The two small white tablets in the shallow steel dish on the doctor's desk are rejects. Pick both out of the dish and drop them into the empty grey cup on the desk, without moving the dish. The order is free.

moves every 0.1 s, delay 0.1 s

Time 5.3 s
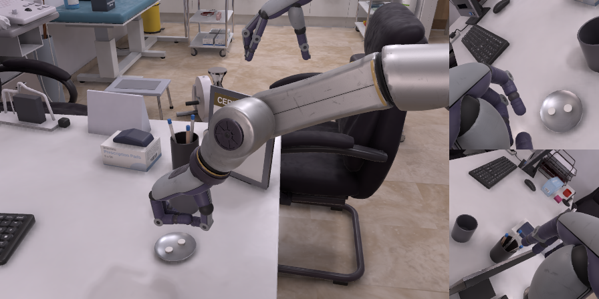C529 R530568474501600500400501504105t516488636i528615637m505616638r482616634 L481625395505600498593494464005t517468613i525430614m505464598r489469588

L483529518500502500500
L485528516
L488526513
L492523508
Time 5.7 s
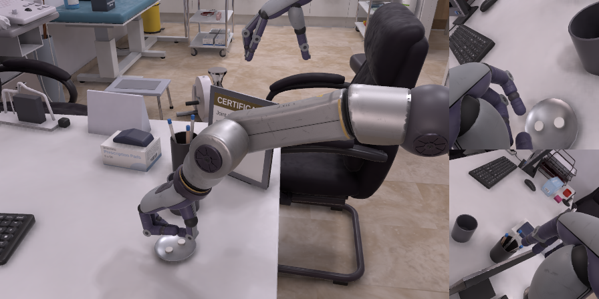C529 R530568474501600500400501504105t516488636i528615637m506616638r482616634 L474638402506600498592494462005t517468613i525430614m506464598r489469588

L495518504
L497513502
L499507501
hold
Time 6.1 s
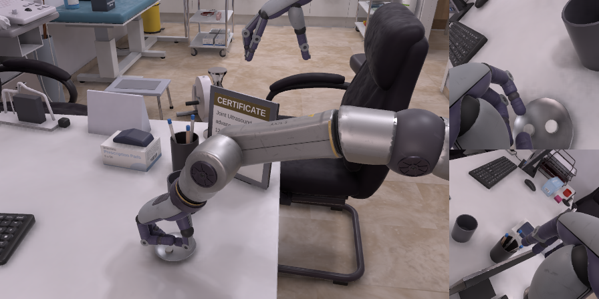C529 R530568474501600500400501504105t516488636i528615637m505616638r482616634 L474643403505600498592494462005t517468613i525430614m505464598r489469588

hold
hold
L499502497
L498507494
L498510494
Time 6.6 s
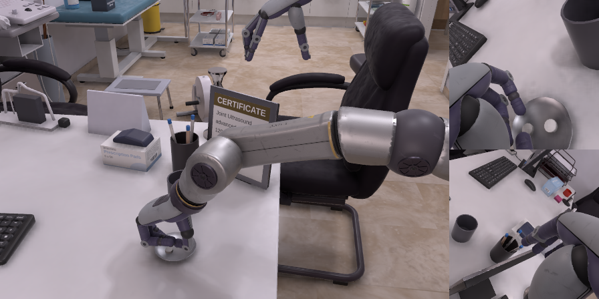C529 R530568474501600500400501504105t516488636i528615637m505616638r482616634 L473644402505600498592494462005t517468613i525430614m506464598r489469588

L499509497
L500506500
L500505501
L500504500
